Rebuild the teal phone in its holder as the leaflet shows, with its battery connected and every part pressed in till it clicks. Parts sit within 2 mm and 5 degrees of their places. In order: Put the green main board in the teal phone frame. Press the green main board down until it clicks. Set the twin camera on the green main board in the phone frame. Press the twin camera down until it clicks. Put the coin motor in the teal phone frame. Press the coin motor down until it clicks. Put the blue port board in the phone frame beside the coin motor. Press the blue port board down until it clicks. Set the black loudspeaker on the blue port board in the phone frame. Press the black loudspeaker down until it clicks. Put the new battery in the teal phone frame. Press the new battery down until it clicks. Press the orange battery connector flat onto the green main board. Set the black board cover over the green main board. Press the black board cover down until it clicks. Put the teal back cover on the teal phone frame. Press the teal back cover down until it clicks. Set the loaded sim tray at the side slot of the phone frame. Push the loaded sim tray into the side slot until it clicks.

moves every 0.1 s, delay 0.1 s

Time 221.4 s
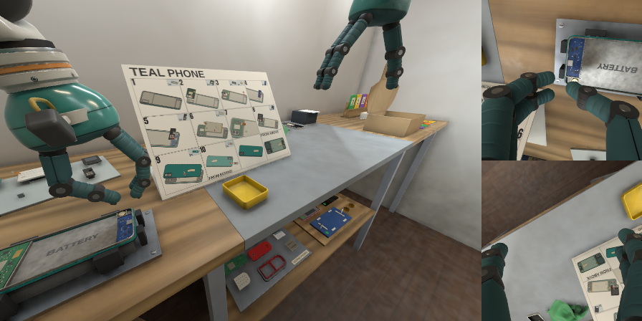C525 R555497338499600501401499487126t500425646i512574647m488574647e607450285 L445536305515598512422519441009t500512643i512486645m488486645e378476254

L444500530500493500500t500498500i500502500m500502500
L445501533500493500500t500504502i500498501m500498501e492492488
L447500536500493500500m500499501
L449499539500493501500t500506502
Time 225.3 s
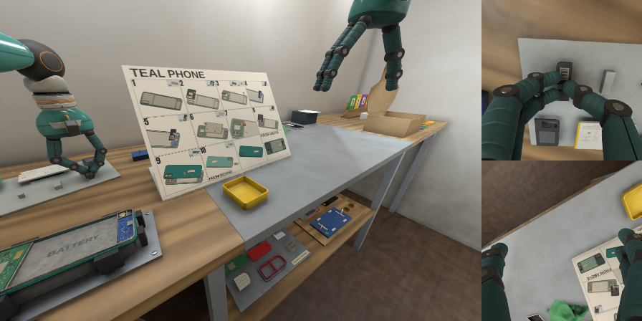C525 R555498338499600500401499487126t500425646i512574647m488574647e606451285 L399548343500600500435500424002t500510644i512491646m488491646e394480269

L500495500
L500492500
L500488500
L501480499e496487500
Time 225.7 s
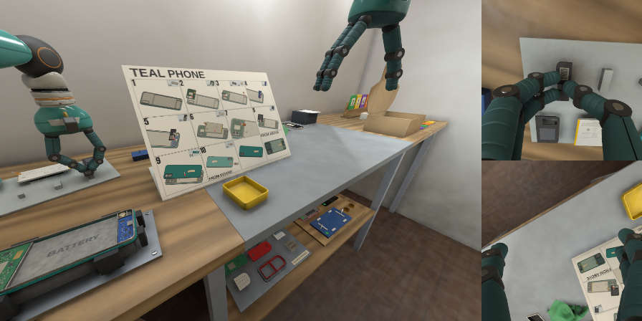C525 R555498338499600500401499487126t500425646i512574647m488574647e606451285 L398545343500600500435500424002t500510644i512491646m488491646e393478269

L503475496e492484497
L513480482500502500500
L524490467499505500500
L531496459499506500500
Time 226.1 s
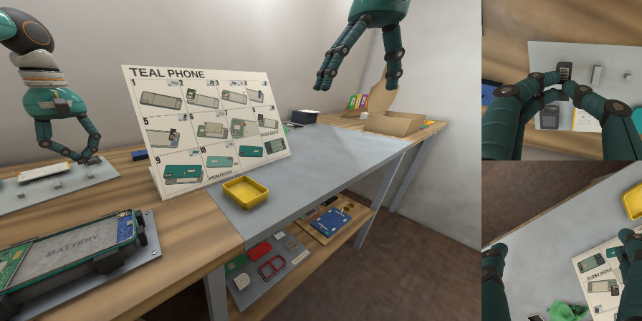C525 R555498338499600500401499487126t500425646i512574647m488574647e606451285 L402537338499600500433500425002t500510644i512491646m488491646e386473263

L534499457500506499500
L537501458500506499500
L539501461499505500500e491496489
L541501464499505500500
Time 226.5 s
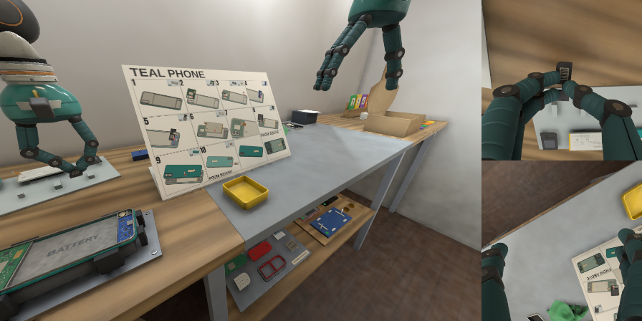C525 R555498338499600500401499487126t500425646i512574647m488574647e606451285 L420536318499600500426500432002t500510644i512491646m488491646e379472256

L543500466499506499500
L545501467499506499500
L546500470500506499500
L547500472500506500500
